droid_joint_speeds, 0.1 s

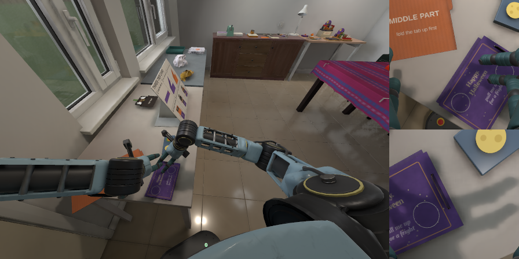R joints 38 36 -52 114 46 -84 118, 472 -80 50, 30 25 -92, 50 -86 -7, 112, tips 19 -79 124, 19 79 123, -19 79 123, -19 -79 124. L joints 110 24 -116 130 -122 76 23, 424 44 132, 58 -1 -82, -1 -100 0, 112, tips 19 66 131, 19 -66 131, -19 -67 131, -19 66 131. Torso joints 652. Base. Head -25 46. Camera 127 -34 574, 63 -29 -72, -42 -91 0

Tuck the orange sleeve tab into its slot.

[0.03, -0.04, -0.03, -0.05, 0.02, 0.01, -0.08, 0.00, 0.000, 0.000, 0.000, 0.000, 0.000, 0.000, 0.000, 0.000, 0.000, 0.000, 0.000, 0.000, 0.00, 0.12, -0.08, 0.05, -0.08, -0.06, -0.04, 0.00, 0.000, -0.011, -0.005, 0.000, 0.017, 0.007, 0.000, 0.021, -0.003, 0.000, -0.009, -0.001, 0.000, 0.000, 0.000, 0.00, 0.00, 0.00]
